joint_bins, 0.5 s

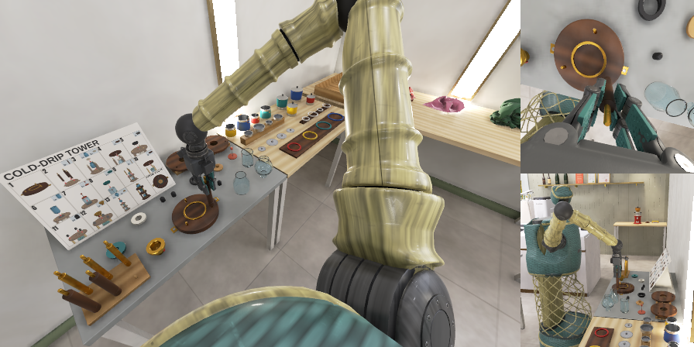R joints 138 39 30 122 -68 -53 49, 618 -226 145, 0 0 -100, 12 -99 0, 18. Torso joints 576. Camera 113 -54 670, 56 -47 -68, -64 -77 0

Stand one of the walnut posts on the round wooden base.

125 126 126 128 125 132 130 1 128
